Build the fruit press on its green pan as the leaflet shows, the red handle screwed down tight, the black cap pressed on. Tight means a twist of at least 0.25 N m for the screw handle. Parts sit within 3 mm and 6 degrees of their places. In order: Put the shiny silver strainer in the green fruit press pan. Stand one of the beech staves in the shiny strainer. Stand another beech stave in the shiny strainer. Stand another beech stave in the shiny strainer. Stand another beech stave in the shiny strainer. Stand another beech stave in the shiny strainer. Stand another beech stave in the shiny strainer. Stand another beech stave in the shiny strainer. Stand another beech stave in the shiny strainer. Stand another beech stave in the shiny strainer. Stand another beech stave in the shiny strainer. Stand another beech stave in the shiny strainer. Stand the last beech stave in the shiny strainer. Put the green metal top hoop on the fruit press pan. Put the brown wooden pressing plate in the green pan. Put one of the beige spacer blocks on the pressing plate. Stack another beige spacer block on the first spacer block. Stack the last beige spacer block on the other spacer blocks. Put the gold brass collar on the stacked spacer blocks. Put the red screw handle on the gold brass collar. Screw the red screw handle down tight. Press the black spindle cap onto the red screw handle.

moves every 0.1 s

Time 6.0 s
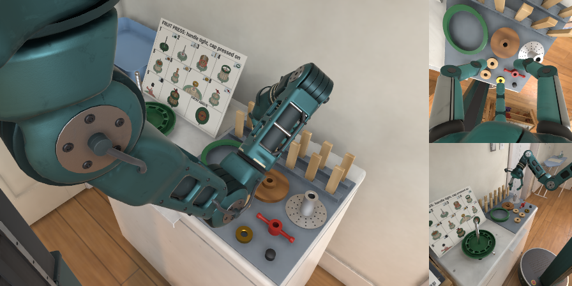C545 R535643394504599512566507425056t500463652i531518653m469518653e505619332

B500500573
B500500567
B500500558
B500500547
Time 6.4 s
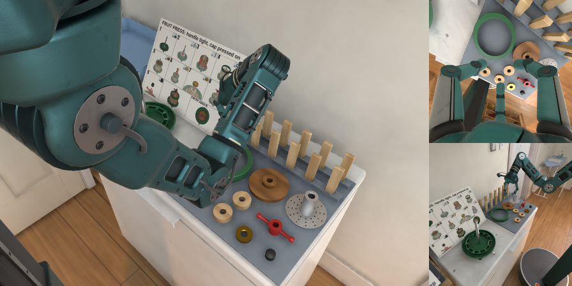C545 R516643408501599512579507438056t500463652i531518653m469518653e497619341

R500499499 B500500534
R501499499 B500500520
hold
R502500499
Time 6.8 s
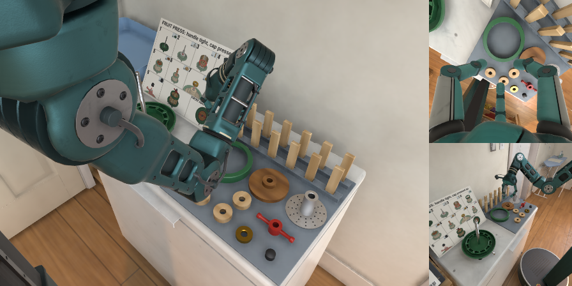C545 R510643411501599512582507443056t500463652i531518653m469518653e494619344

hold
hold
hold
hold
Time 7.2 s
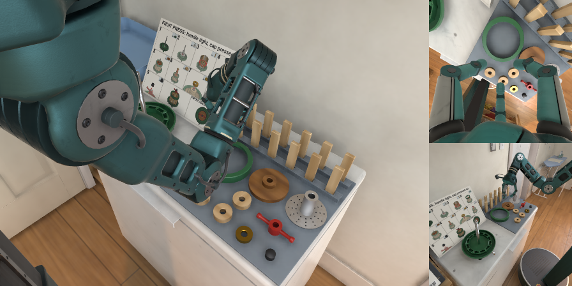C545 R510643411501599513582507442056t500463652i531518653m469518653e494619344

R500501500
R500507500e500507500
R500515500e500516500
R500523500e500522500
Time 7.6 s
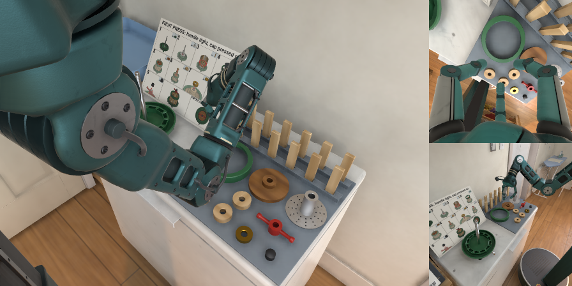C545 R510648411501599513581507442056t500463652i531518653m469518653e494622344

R500526500e499523499
R500526500e499523498
R500523500e500522499
R500520500e500521500
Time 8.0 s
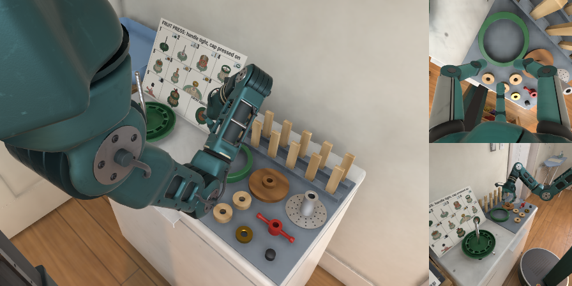C545 R510658411501599513582507442056t500463652i531518653m469518653e493632344

R500516500e501520502
R500508500e502513502
hold
hold
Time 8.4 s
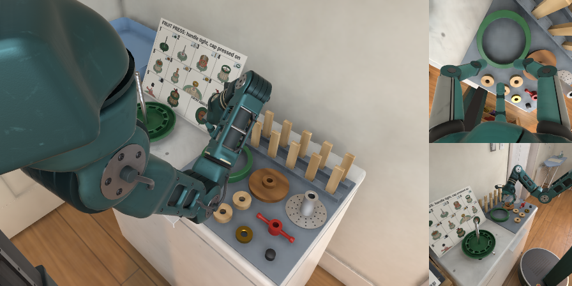C545 R510661411501599513582507442056t500463652i531518653m469518653e494637344

hold
hold
R511502495500503500500
R524504489499506500500
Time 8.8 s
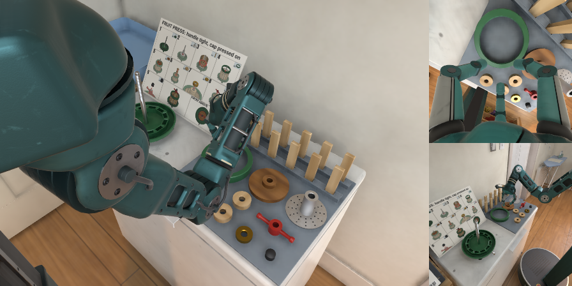C545 R513662409501599512580507440056t500463652i531518652m469518653e494637344

R536505483498509501500
R544506478498511501500
R551505474498513501500
R555505471497514501500
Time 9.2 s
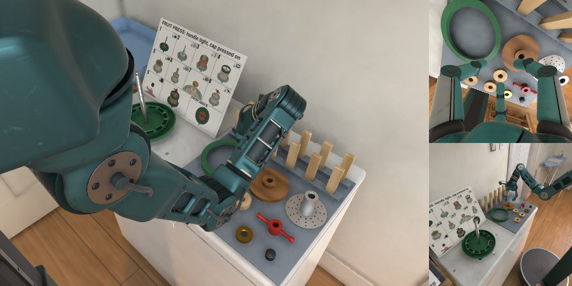C545 R533664400501600509568506427056t500463652i531518653m469518653e501636340

R555504469497514501500
R555504467497514500500
R554503465496513500500
R551504465496512501500
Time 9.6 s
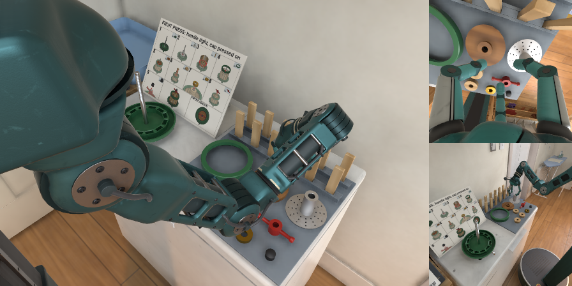C545 R556666386500600504553503415056t500463652i531518652m469518653e512633335

R544507468496510501500
R536511473497509500500
R523514483498506499500
R511515491499503499500
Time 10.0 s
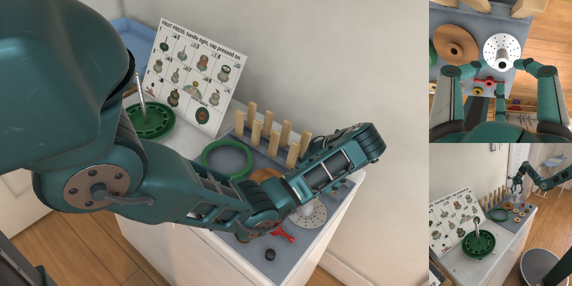C545 R569671376500600500543501410056t500463652i531518653m469518653e520629331

R504511496
R501506498
hold
R500501500
hold
